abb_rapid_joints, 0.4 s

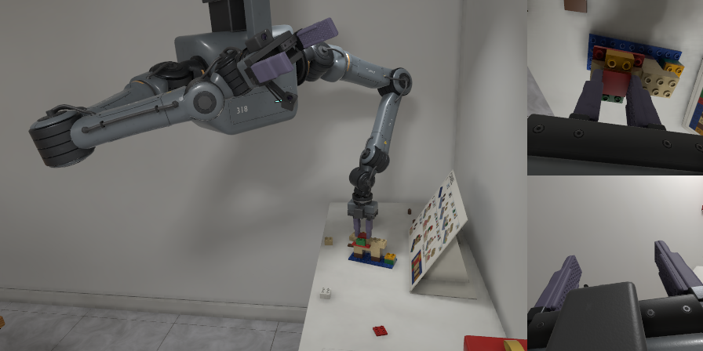R joints 69 68 -64 132 20 -60 85, 583 -264 807, 97 -3 23, 6 -93 -36, 94. L joints 33 71 -107 115 -22 -39 42, 141 343 102, 0 0 -100, 93 37 0, 31. Torso joints 612. Base. Camera 1076 -701 848, -78 53 -34, 59 80 -10
T_ROB_R: MoveAbsJ [69.3,67.8,-64.0,131.5,19.8,-60.1,84.7], vmax, fine, tool0;
T_ROB_R: g_MoveTo 94.0;
T_ROB_L: MoveAbsJ [33.2,71.3,-107.2,115.0,-21.7,-39.2,41.7], vmax, fine, tool0;
T_ROB_L: g_MoveTo 31.1;
Set_torso [612.0];
Set_base [0.0,0.0,0.0];

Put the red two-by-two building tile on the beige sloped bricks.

T_ROB_R: MoveAbsJ [69.4,67.8,-63.9,131.5,19.5,-60.2,84.9], vmax, fine, tool0;
T_ROB_L: MoveAbsJ [33.2,71.5,-107.1,115.1,-21.8,-39.1,41.6], vmax, fine, tool0;
T_ROB_L: g_MoveTo 43.0;
Set_base [0.0,-0.3,0.0];
